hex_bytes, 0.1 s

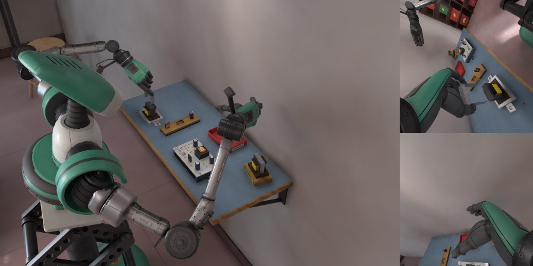R 106 868 1174, -33 39 86, 94 3 35, 96, tips 15 -12 123, 21 106 124, 4 106 125, -13 107 122, -28 104 102. L -231 1060 1541, 41 87 27, -53 -1 85, 35, tips 15 -13 125, 15 -81 125, 6 -45 63, -10 -42 56, -22 -42 51. Base. Camera 1205, -1 64 77, 100 1 0

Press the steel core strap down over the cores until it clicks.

80080080080080080000080080080080080080080080080080080080080080080080D7FA80A807806809CC4800800800800800800800800800800800800800800800800800800
